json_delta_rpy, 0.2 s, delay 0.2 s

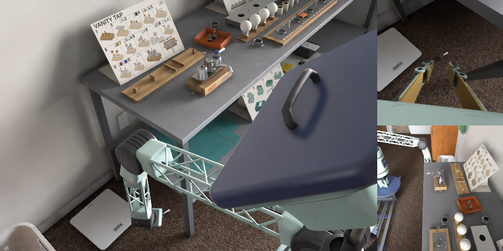R 856 -113 185, 35 -44 -83, -80 -60 -1, 47. Base. Camera -39 521 1842, 50 -52 -69, -75 -66 -5

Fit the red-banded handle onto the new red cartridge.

{"arm": {"position": {"x": 13.4, "y": -13.1, "z": -20.7}, "rotation": {"roll": 1.7, "pitch": -0.6, "yaw": -6.6}}}
